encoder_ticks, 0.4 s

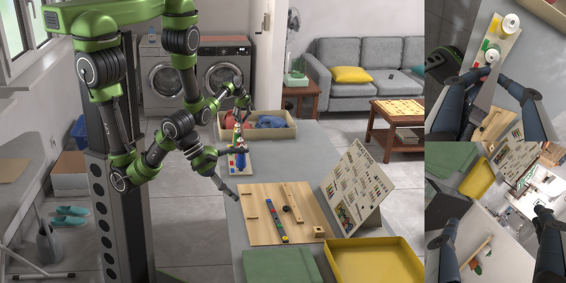R joints 6 5 138 4 -106 -76, 540 -168 1293, 62 61 -50, -20 73 65, 126, tips 0 -75 146, 12 74 147, -12 74 147. L joints 91 11 93 23 -71 141, 112 733 1027, -3 2 -100, 59 80 0, 3, tips 0 9 145, 12 -15 147, -12 -7 144. Torso joints 825. Base. Camera 1007 -1124 1932, -45 77 -45, 87 50 0
2119,2109,3618,2089,841,1179,126,0,-75,146,12,74,147,-12,74,147,3079,2172,3106,2307,1242,3653,3,0,9,145,12,-15,147,-12,-7,144,825,0,0,2048

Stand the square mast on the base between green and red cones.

2117,2109,3617,2088,842,1179,126,0,-75,146,12,74,147,-12,74,147,3105,2151,3115,2319,1243,3621,0,0,4,143,12,-4,142,-12,-7,144,825,0,0,2048
